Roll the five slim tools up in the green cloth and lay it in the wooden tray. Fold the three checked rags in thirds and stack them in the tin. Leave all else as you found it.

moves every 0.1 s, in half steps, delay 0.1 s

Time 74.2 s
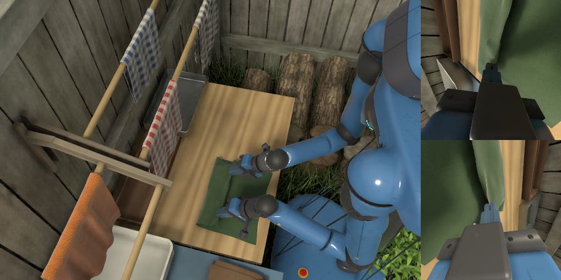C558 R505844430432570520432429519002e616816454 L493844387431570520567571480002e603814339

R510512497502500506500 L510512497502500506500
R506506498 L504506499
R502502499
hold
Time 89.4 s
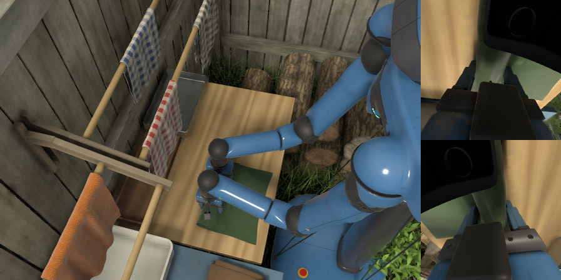C558 R494853426500600500404500528063e572793444 L485853396500600500596500472064e557799362

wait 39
R502498499500500500496 L500500500500500500496
hold
hold
R500500500 L500498500500500500496
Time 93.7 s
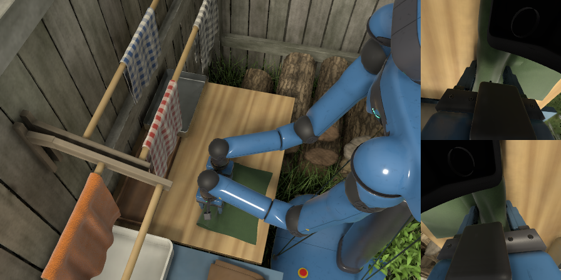C558 R494853426500600500404500528063e572793444 L485854396500600500596500472060e557799362

hold
R500500500500500500496
hold
hold
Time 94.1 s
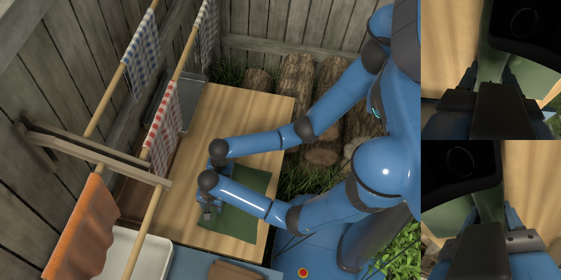C558 R494853426500600500404500528056e572793444 L485853396500600500596500472056e557799362

hold
hold
hold
hold
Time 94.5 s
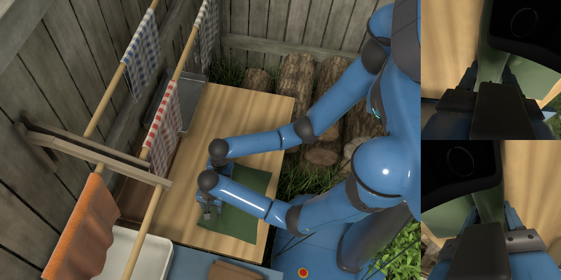C558 R494853426500600500404500528056e572793444 L485853396500600500596500472056e557799362

hold
hold
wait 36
R500500500500500500496 L502500499500500500496
hold
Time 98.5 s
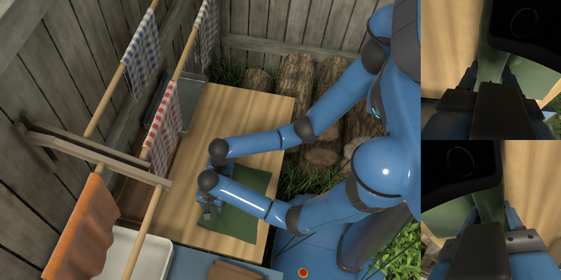C558 R494853426500600500404500528056e572793444 L485853396500600500596500472056e557799362

hold
hold
R500502500500500500496 L500500500500500500496
hold
